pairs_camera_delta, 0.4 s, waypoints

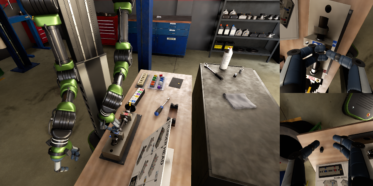R -322 323 664, 3 78 62, 38 -59 72, 35, tips 0 -27 146, 12 25 147, -12 25 147. L -156 217 829, 20 79 58, -97 7 23, 0, tips 0 8 129, 12 -10 132, -12 -2 128. Base. Camera 1599, -2 -79 -62

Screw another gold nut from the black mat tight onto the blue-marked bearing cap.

R: position x=+1 y=+0 z=+0 grip=+1 thumb thumb_x=+0 thumb_y=+0 thumb_z=+0 index index_x=+0 index_y=+0 index_z=+0 middle middle_x=+0 middle_y=+0 middle_z=+0 | L: position x=+6 y=+2 z=-3 rotation rx=+1.9 ry=+47.8 rz=+37.0 thumb thumb_x=+0 thumb_y=-10 thumb_z=-6 index index_x=+0 index_y=+11 index_z=-7 middle middle_x=+0 middle_y=+3 middle_z=-2 | base forward=+0 left=+0 turn_left=+0.0
